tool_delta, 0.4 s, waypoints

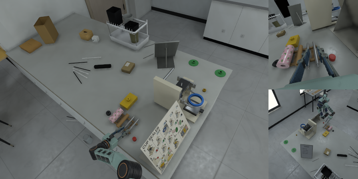R -208 1146 524, 57 42 71, 78 0 -62, 33. Base. Camera 1243, -9 78 62, 99 11 0

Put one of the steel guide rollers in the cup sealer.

R459501560500501501500 B500500500
